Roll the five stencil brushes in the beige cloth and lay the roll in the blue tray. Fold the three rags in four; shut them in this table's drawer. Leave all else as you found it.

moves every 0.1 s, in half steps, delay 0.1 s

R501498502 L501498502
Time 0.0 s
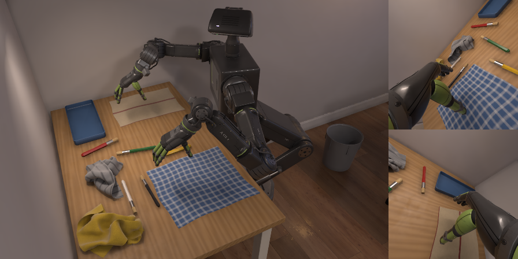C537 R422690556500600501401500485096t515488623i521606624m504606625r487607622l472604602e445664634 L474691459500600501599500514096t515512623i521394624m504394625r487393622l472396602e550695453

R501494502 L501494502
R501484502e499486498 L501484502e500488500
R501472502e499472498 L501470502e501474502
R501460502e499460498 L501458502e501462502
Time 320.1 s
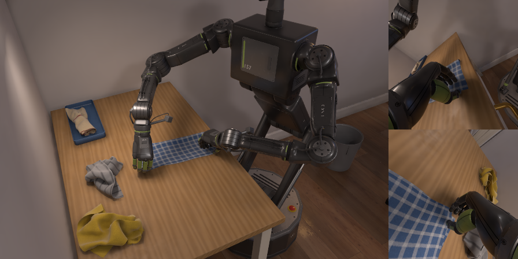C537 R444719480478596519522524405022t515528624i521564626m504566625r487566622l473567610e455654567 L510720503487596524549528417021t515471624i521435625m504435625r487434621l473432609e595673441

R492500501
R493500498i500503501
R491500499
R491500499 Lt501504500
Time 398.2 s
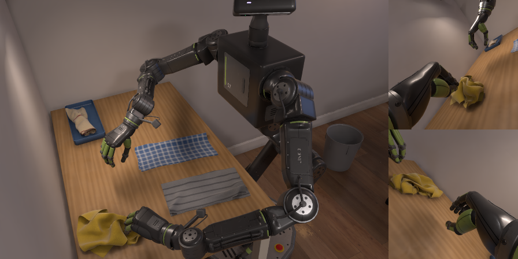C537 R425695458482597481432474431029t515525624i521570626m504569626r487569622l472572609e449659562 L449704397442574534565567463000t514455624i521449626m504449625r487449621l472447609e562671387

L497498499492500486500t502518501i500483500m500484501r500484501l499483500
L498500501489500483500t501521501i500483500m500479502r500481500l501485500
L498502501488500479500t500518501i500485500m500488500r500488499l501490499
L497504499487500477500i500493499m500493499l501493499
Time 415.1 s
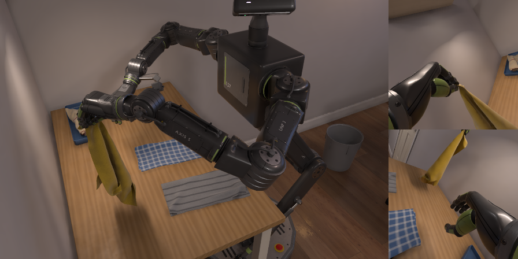C537 R424681504486593465464463415044t515518624i521577626m504577626r488576622l472578609e469635611 L425627427447582523575557467000t514457625i522447626m504453624r487452621l472451609e533629381

hold
hold
hold
hold
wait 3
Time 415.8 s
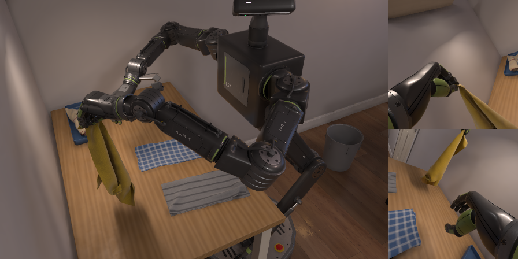C537 R424681504486593465464463415044t515518624i521577626m504577626r488576622l472578609e469635611 L425627427447582523575557467000t514457625i522447626m504453624r487452621l472451609e533629381

hold
hold
hold
hold
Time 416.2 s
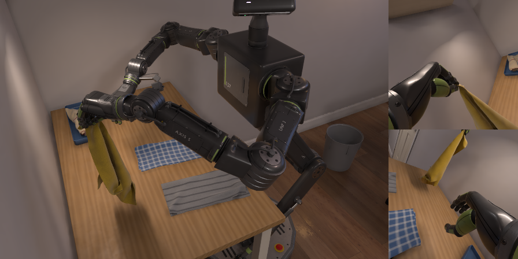C537 R424681504486593465464463415044t515518624i521577626m504577626r488576622l472578609e469635611 L425627427447582523575557467000t514457625i522447626m504453624r487452621l472451609e533629381

hold
hold
hold
hold
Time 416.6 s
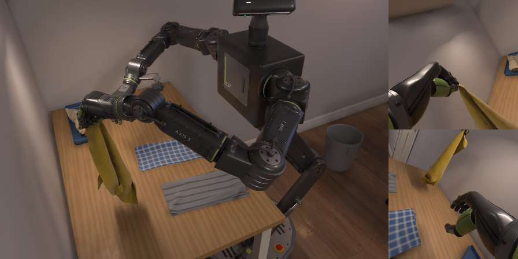C537 R424681504486593465464463415044t515518624i521577626m504577626r488576622l472578609e469635611 L425627427447582523575557467000t514457625i522447626m504453624r487452621l472451609e533629381

hold
hold
hold
hold
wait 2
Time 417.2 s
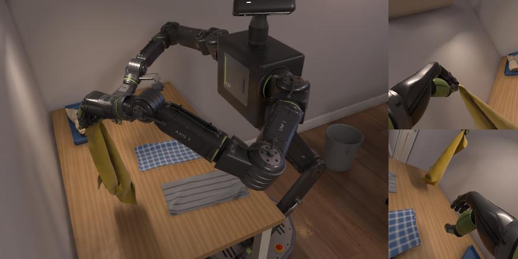C537 R424681504486593465464463415044t515518624i521577626m504577626r488576622l472578609e469635611 L425627427447582523575557467000t514457625i522447626m504453624r487452621l472451609e533629381

hold
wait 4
R503498503 L510502477499500498500
R502498506502502499500 L519508454
R503498507 L522514440499502498500
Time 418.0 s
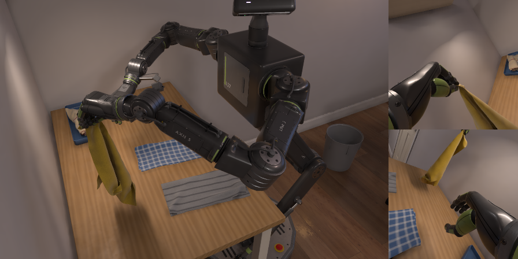C537 R424681505486593466464463415044t515518624i521577626m504577626r488576622l472578609e470635611 L426628424448583522576556467000t514457625i522447626m504453624r487452621l472451609e536630379

R502498510503502501500 L520522441499504496500
R501498513504502500500 L515526449498504494500
R501500514504502499500 L510528464498504494500
R501500514504502499500 L500532489498504494500
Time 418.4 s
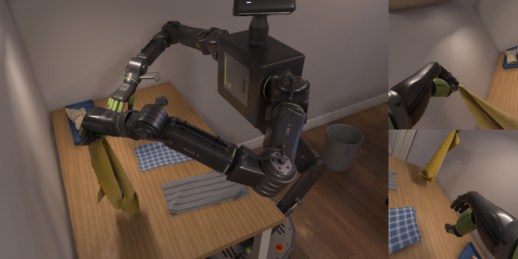C537 R424681507485594468462465414044t515518624i521577626m504577626r488576622l472578609e471634612 L429633412451584522577554465000t514457625i522447626m504453624r487452621l472451609e540633378

R502500516504502499500 L493538509499504496500
R500498517504502499500 L487542527499504496500
R500500515504502499500 L485544532499504496500
R501500513504502499500 L485544534497504497500
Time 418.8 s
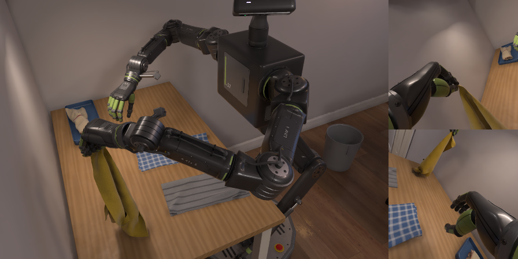C537 R424682511486595471460468414044t515518624i521577626m504577626r488576622l472578609e472634614 L427642415455586523577551462000t514457625i522447626m504453624r487452621l472451609e537637380

R503498512504502499500 L486544531497504497500e482508509
R502498510504502499500 L487540533
R502498510 L487538533499502498500
R501498508 L487540533499504496500
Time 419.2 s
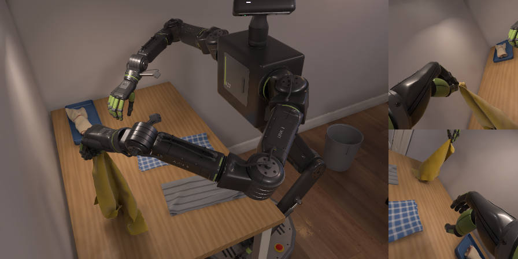C537 R423682513487596474459471414044t515518624i521577626m504577626r488576622l472578609e473633614 L424651422457587522577549459000t514457625i522447626m504453624r487452621l472451609e533639382

R503498507502500499500 L487540533
R503500507 L486538531499502498500
R503498507502500499500 L485540534499502498500
R502498506 L485538534499502498500
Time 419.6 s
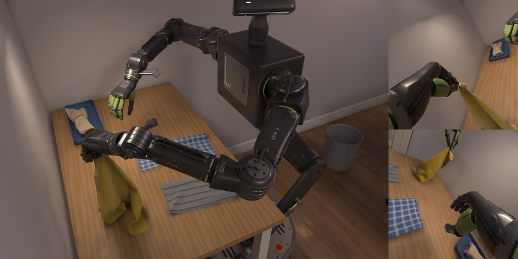C537 R423682515487596474459471414044t515518624i521577626m504577626r488576622l472578609e474633615 L421659428459588523577547457000t514457625i522447626m504453624r487452621l472451609e530642384

R502498506502502499500 L486538536499502498500
R503498507 L488538535497502499500
R503498507502500499500 L488538535497502499500
R502498506502500499500 L486536536499502498500
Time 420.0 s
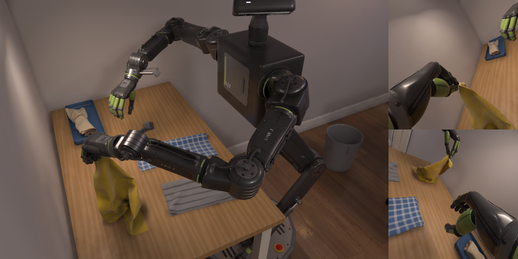C537 R424682517488596476458473414044t515518624i521577626m504577626r488576622l472578609e475632616 L417669437461590522577545455000t514457625i522447626m504453624r487452621l472451609e524646389

R502498506 L485538534499502498500
R502498506502502499500 L487538533499502498500e476512522
R503498507504502499500 L488536535499502498500e478508521
R502498506 L488536535499502498500
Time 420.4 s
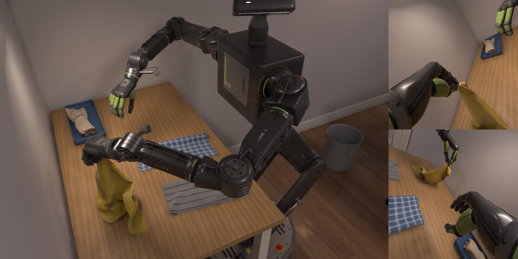C537 R423683518488597477457474414044t515518624i521577626m504577626r488576622l472578609e475632616 L414677443463590522577543454000t514457625i522447626m504453624r487452621l472451609e520649392

R502498506502500499500 L489538537
R500498506504500499500 L489536537497502499500
R500498506 L489536539
R502498506502502499500 L489536537499500498500
